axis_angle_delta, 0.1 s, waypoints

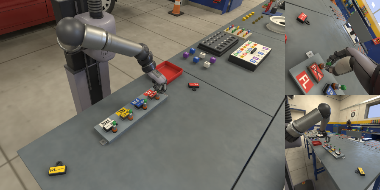R 450 22 925, -1 0 -100, 97 22 -1, 9, tips 12 26 104, 21 47 105, 6 48 105, -8 36 47. Base. Camera 852 -548 1524, -49 55 -68, 72 69 4

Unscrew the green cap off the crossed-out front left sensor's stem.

position: 0.0 0.0 0.0; rotation: -0.01 -0.01 -1.00 52.1; gripper: 2.1; thumb: 0.0 -0.3 0.0; index: -0.1 0.9 0.0; middle: 0.0 0.9 0.0; ring: 0.0 -0.1 0.4
base: 0.0 0.0 0.0
